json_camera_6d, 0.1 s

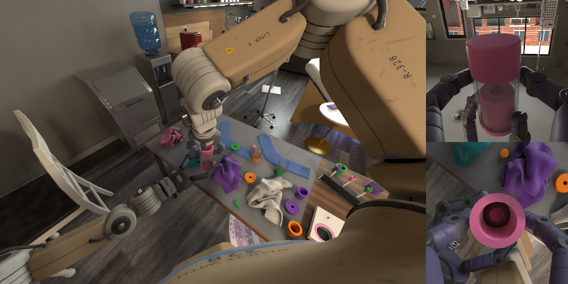R -22 33 502, 1 44 90, 100 5 -3, 44, tips 0 -31 146, 0 30 146. L -26 66 535, 74 -48 48, -67 -53 52, 42, tips 0 28 145, 0 -30 146. Base. Head -22 46. Camera 1511, 0 -69 -72
{"right": {"position": [-0.022, 0.033, 0.502], "rotation": [0.062, -0.896, 0.439, 0.998, 0.052, -0.035], "gripper": 0.044, "thumb": [0.000, -0.031, 0.146], "index": [0.000, 0.030, 0.146]}, "left": {"position": [-0.026, 0.066, 0.535], "rotation": [-0.005, 0.701, 0.713, -0.675, -0.528, 0.515], "gripper": 0.042, "thumb": [0.000, 0.028, 0.145], "index": [0.000, -0.030, 0.146]}, "base": [0.000, 0.000, 0.000], "head": [-0.385, 0.801]}

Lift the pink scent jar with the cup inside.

{"right": {"position": [-0.022, 0.033, 0.502], "rotation": [0.061, -0.897, 0.439, 0.998, 0.050, -0.036], "gripper": 0.047, "thumb": [0.000, -0.034, 0.146], "index": [0.000, 0.033, 0.146]}, "left": {"position": [-0.026, 0.066, 0.534], "rotation": [-0.006, 0.700, 0.714, -0.674, -0.530, 0.514], "gripper": 0.027, "thumb": [0.000, 0.000, 0.134], "index": [0.000, 0.012, 0.128]}, "base": [0.000, 0.000, 0.000], "head": [-0.384, 0.801]}
